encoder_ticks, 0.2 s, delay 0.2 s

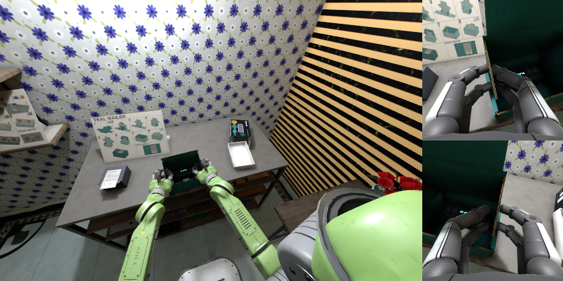R joints -14 -56 79 70 2 -33 97, 558 -88 934, 88 18 -43, 25 -96 13, 15, tips 19 -12 145, 18 19 147, -18 14 146, -18 -15 147. L joints -15 -57 78 71 -2 -32 103, 556 93 939, 90 -15 -42, -22 -97 -11, 0, tips 18 2 145, 18 -13 147, -18 -7 146, -18 8 146. Torso joints 716. Base. Camera 108 -22 1566, 69 -20 -70, -28 -96 0
1885,1407,2946,2840,2076,1677,3147,15,19,-12,145,18,19,147,-18,14,146,-18,-15,147,1878,1399,2941,2857,2021,1681,3216,0,18,2,145,18,-13,147,-18,-7,146,-18,8,146,716,0,0,2048

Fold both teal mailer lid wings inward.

1886,1365,2947,2876,2077,1683,3144,15,19,-14,146,18,16,146,-18,15,146,-18,-15,147,1877,1405,2940,2848,2026,1676,3203,0,18,-2,143,18,16,132,-18,3,141,-18,-13,134,716,0,0,2048
